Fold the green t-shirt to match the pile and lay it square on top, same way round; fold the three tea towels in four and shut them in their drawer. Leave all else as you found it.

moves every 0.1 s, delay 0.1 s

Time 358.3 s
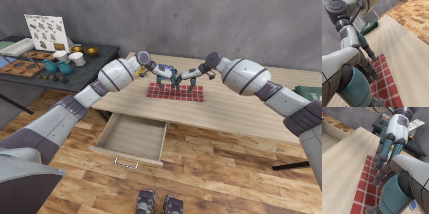C554 R539635390491600497404492528055t521520653i530594654m504596654e625577290 L511632391519598502402519504046t522476653i530408654m506410654e395601317 E511554

E462462
Lm497492501 E470470
Ri500504500m504502500
hold
Lm497492501
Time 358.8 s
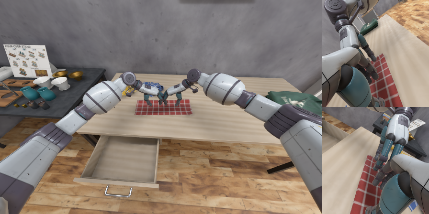C546 R516637392492600496401493514055t521520653i530595655m505595654e616580306 L488635389519598505402519490047t522476653i530408654m506410655e384604300 E503546

Rm504502500
Lm497491501
Ri499504500m505502501
L502501502t500501500i500498500m497489500
R499499495503496499500i499505500 L497501501t500504500i500496500m497486500
R504498494m505501500 L491501500498499503500m497485500
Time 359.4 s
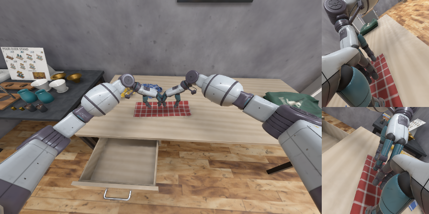C545 R516637392492600496401492514055t521520653i530595655m505597655e616580306 L487635389519598505402519490048t522476653i530407655m506409654e384604299 E503546

R510498493504496499500 L485500501497499504500m497488500
R513498493505495499500i499501500 L480499503496498504500
R512499495505495500500i500497500m501500499e512496493 L482500504496499504500m499499500
R509499498503497500500m497499500e508496495 L485501505497500504500m502507500
R505500498501497499500i501497500m496499500 L491501510498501504500m503509500
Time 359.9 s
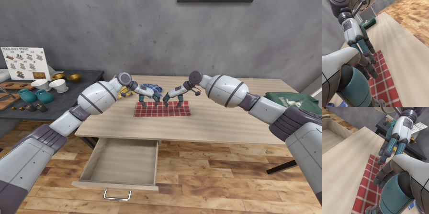C545 R521636390492600502401492508057t521520653i529598655m509597654e622579303 L479634389513599501401513490060t522480653i530404655m503395655e382600300 E503546

R502502497500496499500 L495502516499501503500m502507500
R500503496500496499500i500499500 L499503521499501503500
R499503496500496499500 L502504525500501503500
R498502496500496498500 L506503526500501503500m500501500e521490520
R498502495500496498500 L507505526500501503500e522490520
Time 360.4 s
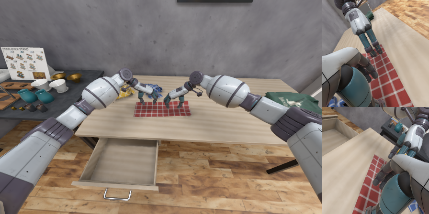C545 R522637388494600502400494502056t521520653i530596655m506596655e621579303 L478636400508600499401508492056t522480653i530404655m506404655e391597309 E503546

R497502495500497499500 L509504523501501503500
R496504496500497499500 L511505519501501503500
R492503498500497499500 L514505517501501503500
R488503500499498499500 L517506516500501502500
R484504501499498498500 L519507513500501502500
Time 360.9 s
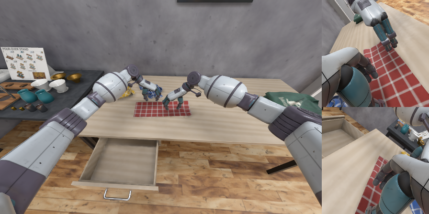C545 R519639386496600502400497496056t521520653i530596655m506596655e618580305 L484639411503600499400503494055t522480653i530404655m506404655e404593318 E503546

R483505502 L519508510501501502500
R480506502501499499500 L520507506501501502500
R479507501e487501508 L521508503
R477507500 L524507501
R477507500 L524508499
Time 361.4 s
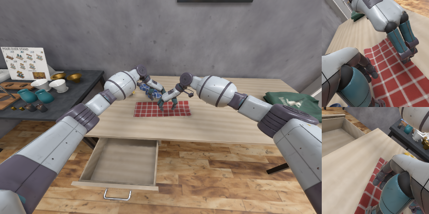C545 R509642387499600502400499494056t521520653i530596655m506596655e610581310 L495643415501600498400501495055t522480653i530404655m506404655e415593322 E503546

R481510500 L519510498
R487512501 L511511498
R494514500 L506514498
R498515499 L502515499
R501513500 L500514500
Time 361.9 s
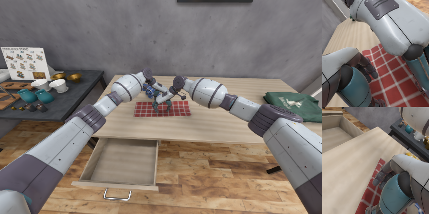C545 R501648387499600501400499494055t521520653i530596655m506596655e605585311 L502649414501600498400501495055t522480653i530404655m506404655e419596321 E503546

R500509501 L499510500
R500505500
Le498497501
hold
hold
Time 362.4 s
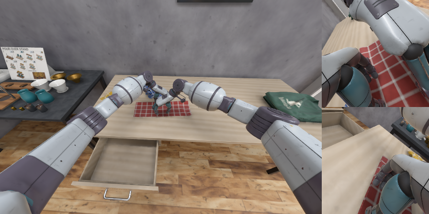C545 R501652387498600502400499494055t521520653i530596655m506596655e605586310 L502653414501600499400501495055t522480653i530404655m506404655e419596321 E503546

R501502501 L501501500
R502504505 L501504500
R503507507 L502506499
R502510505 L501508498
R500510502 L501507499
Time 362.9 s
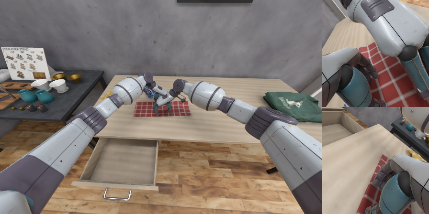C545 R502654389498600502400499494055t521520653i530596655m506596655e603587310 L502655414501600499400501495055t522480653i530404655m506404655e420597321 E503546

R499507500 L500506500
R500506499 L500505500
R500505500 Lm500499500
R500504500 Li499500500
Rt501501500
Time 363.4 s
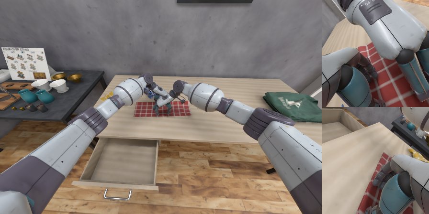C545 R502656390499600502400499494056t521519653i530595655m506596655e603588311 L502656414501600499400501495055t521480653i530405654m506405654e420598321 E503546

Ri500501500
R500503500 Lm500499501
Rt501502500
Ri501501500 Lt500499501
L499504500m500498501
Li500499501
L500504500
Rt502502499
hold
Rt502502500 Lt500500499
R500503500i499500500 Li500499499
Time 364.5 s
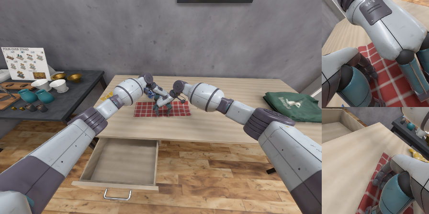C545 R502656389498600502400499494055t521521653i530596654m506596654e603588311 L502656414501600499400501495055t521479653i530405655m506404655e420598321 E503546

Rt501501501i499499501m500498500 Lt500497499i500503499m500501500
Rt500506500i500496500 Lt500494499i500505499
R500504500t501521497i500486498m500492499 Lt501480497i500514498m500506499
Rt503536491i500477495m500488497 Lt503468492i500522495m500511497
R500503500499500501500t504537488i499475493m500486496 L499504500t503465490i500524494m500514497
Rt503524491i500482495m500488497 L499503500500500500500t502475491i500518495m500513497
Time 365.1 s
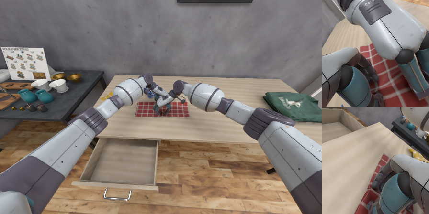C545 R502656389498600502400499494013t523547648i530578652m506585652e603588310 L502656413501600499400501495015t523454648i530424651m506413652e420598320 E503546

R500502500t501507499i500492499m500493500 L499503500t501486495i500511497m500511498
Rt500502501i500495500m500498501 L500503500t500490497i500510498m500507500
R500503500t500500501i500496500m500499501 L500503500499500499500t500494499i499508499m500504501
R500505500t500498502i500497500m500499501 L500504500t499497500i499507499
R500505500500500501500t500497502i500498500 L500505500500500500500t499499501i500506499m500502500
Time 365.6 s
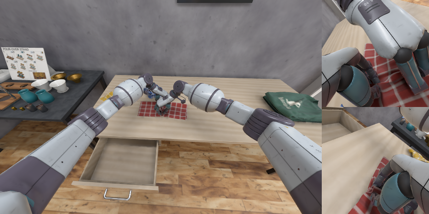C545 R502656390498600501400498494004t523551648i530574652m506577652e602589311 L502657414503600498400503495001t524448648i530428652m506424652e420599321 E503546

Rm500499501 Lt499502502i500503500m500501501
R501504500t500501500i500498500m500498500 Lt499500501i500504500m500501501
Rt501511497i500492498m500495499 L499505501500500500500t500493498i500508498m501504500
Rt502519493i500487496m501493498 L499505501t501488496i500510497m501505499
R501505500t503525489i499482493m501491497 Lt502477490i500517493m501509497
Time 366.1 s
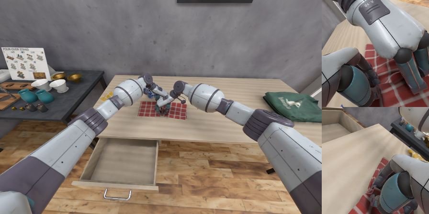C545 R502656390496600501400496494002t522550650i530572652m506573652e603589310 L502656414503600499400503495001t523450650i530430653m506426653e420599320 E503546

R501505500t503526488i499481493m500491497 Lt502475489i499519492m500509496
R501505500500499500500t503527487i500480492m500492497 L499504500500500500500t502473488i499520492m500509497
Ri500479492m500492497 Li499521491
R500505500500500500500t504528487 Lt503472487i500523491m500508497
Ri499478492m501492497 L500505501t503471486i500524490m500509496
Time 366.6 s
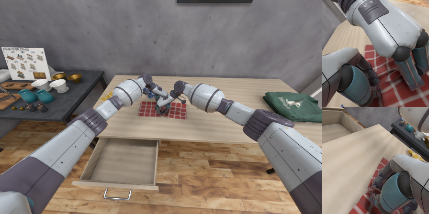C545 R502656390496600502400496493000t522551650i529572653m506570652e603589310 L502656414504600499400503495000t523448650i529430653m506431652e420599320 E503546

Rt504529486i500478491m501491496
R500504501t504530486 Lt502469486i496523490
Ri500477490 L499505501499500500500m501508497
hold
Lt503469485i494524489m501509496
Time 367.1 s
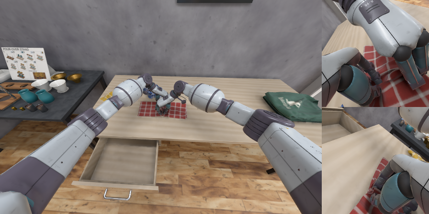C545 R502656389496600502400496493000t520550650i525571653m506569652e603589310 L502656414504600499400504495000t524448651i535432654m506433652e420599320 E503546

hold
Lm500509496
L499505501i497526488
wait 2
Lt504468484
hold
